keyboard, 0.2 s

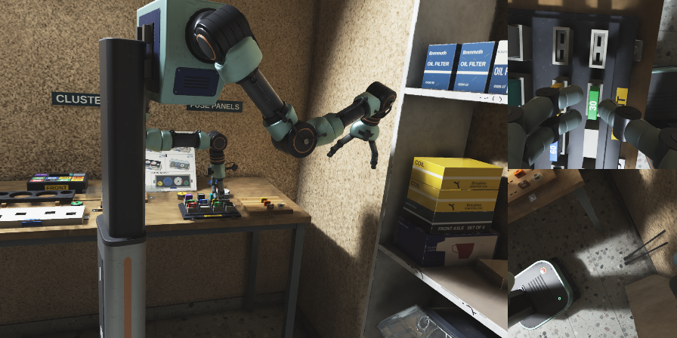R 348 244 1239, -12 90 42, 99 15 -3, 126, tips 0 -75 146, 12 74 147, -12 74 147. L -103 484 1453, 9 99 11, 34 8 -94, 12, tips 0 13 144, 12 -16 146, -12 -16 147. Base. Camera 561, 2 24 97, 100 -7 0

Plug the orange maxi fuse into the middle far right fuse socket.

L> d32 r7 w16 k1 j1 z4 thumb 0 1 1 index 0 -1 0
